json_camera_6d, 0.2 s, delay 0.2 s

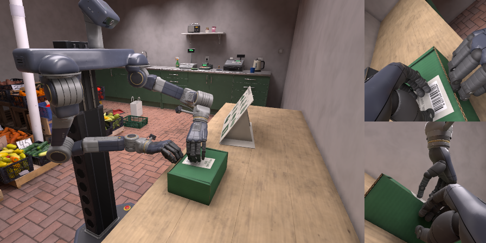R -15 164 847, 71 70 -11, 56 -65 -52, 15, tips 15 31 124, 21 62 125, 4 61 125, -12 63 121, -28 65 110. L 47 140 798, 6 95 29, 33 -30 90, 27, tips 10 -25 124, 21 -67 126, 4 -67 125, -13 -68 122, -28 -70 110. Base. Camera 503, 1 -94 -34
{"right": {"position": [-0.015, 0.164, 0.847], "rotation": [0.432, -0.308, 0.848, 0.557, -0.648, -0.519], "gripper": 0.015, "thumb": [0.015, 0.031, 0.124], "index": [0.021, 0.062, 0.125], "middle": [0.004, 0.061, 0.125], "ring": [-0.012, 0.063, 0.121], "little": [-0.028, 0.065, 0.110]}, "left": {"position": [0.047, 0.140, 0.798], "rotation": [-0.941, -0.047, 0.334, 0.333, -0.296, 0.895], "gripper": 0.027, "thumb": [0.010, -0.025, 0.124], "index": [0.021, -0.067, 0.126], "middle": [0.004, -0.067, 0.125], "ring": [-0.013, -0.068, 0.122], "little": [-0.028, -0.070, 0.110]}, "base": [0.000, 0.000, 0.000]}

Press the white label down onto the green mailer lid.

{"right": {"position": [-0.014, 0.166, 0.846], "rotation": [0.431, -0.308, 0.848, 0.559, -0.647, -0.519], "gripper": 0.017, "thumb": [0.015, 0.031, 0.124], "index": [0.021, 0.062, 0.125], "middle": [0.003, 0.064, 0.126], "ring": [-0.012, 0.062, 0.121], "little": [-0.028, 0.065, 0.110]}, "left": {"position": [0.029, 0.145, 0.810], "rotation": [-0.942, -0.061, 0.331, 0.334, -0.296, 0.895], "gripper": 0.028, "thumb": [0.023, -0.025, 0.125], "index": [0.021, -0.068, 0.126], "middle": [0.004, -0.067, 0.125], "ring": [-0.013, -0.068, 0.122], "little": [-0.028, -0.070, 0.110]}, "base": [0.000, 0.000, 0.000]}
